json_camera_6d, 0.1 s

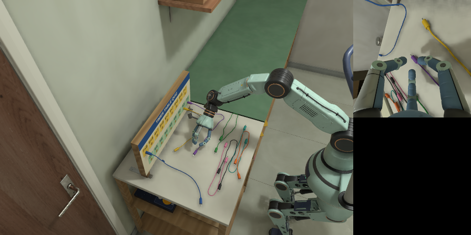R 108 130 1428, -39 92 6, 40 11 91, 28, tips 0 -22 146, 19 11 147, -19 11 147. Base. Camera 1198, -6 -68 -73
{"arm": {"position": [0.108, 0.130, 1.428], "rotation": [-0.832, -0.374, 0.409, 0.398, 0.110, 0.911], "gripper": 0.028, "thumb": [0.000, -0.022, 0.146], "index": [0.019, 0.011, 0.147], "middle": [-0.019, 0.011, 0.147]}, "base": [0.000, 0.000, 0.000]}

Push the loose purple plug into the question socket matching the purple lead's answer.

{"arm": {"position": [0.103, 0.148, 1.427], "rotation": [-0.838, -0.368, 0.404, 0.393, 0.108, 0.913], "gripper": 0.028, "thumb": [0.000, -0.022, 0.146], "index": [0.019, 0.011, 0.147], "middle": [-0.020, 0.011, 0.147]}, "base": [0.000, 0.000, 0.000]}
